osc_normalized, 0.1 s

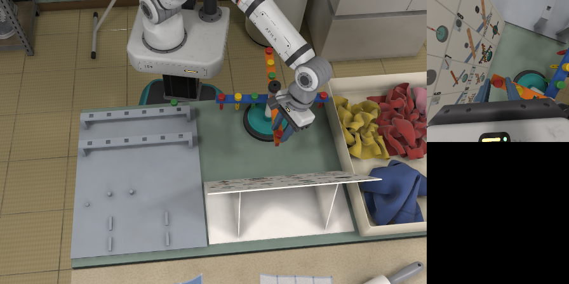R 510 424 183, 16 -20 -97, -79 -61 0, 33. Camera 1157 313 1208, -50 -6 -87, -13 99 1

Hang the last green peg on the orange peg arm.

[-0.003, 0.003, 0.024, 0.000, 0.000, 0.000, 0.41]
